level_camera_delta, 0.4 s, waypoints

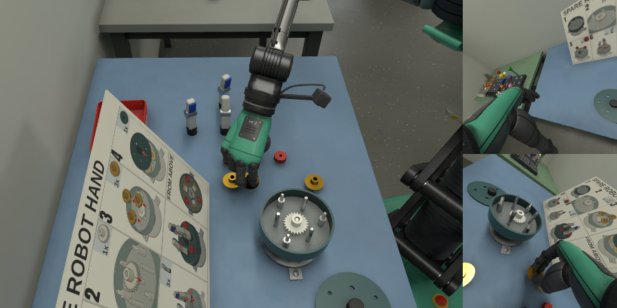R 50 641 457, 0 100 0, -39 0 -92, 7, tips 15 35 124, 24 55 126, 6 58 125, -10 41 57, -22 42 52. L 341 445 76, 0 100 0, 75 0 66, 96, tips 15 12 123, 21 -106 124, 4 -106 125, -12 -107 122, -28 -104 102. Base. Camera 686, 2 78 62, 100 -2 0

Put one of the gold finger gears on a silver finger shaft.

R519418471499524500493t501510497i498493498m500497499r499501499l500500500 L500500500500500500500 B500500500
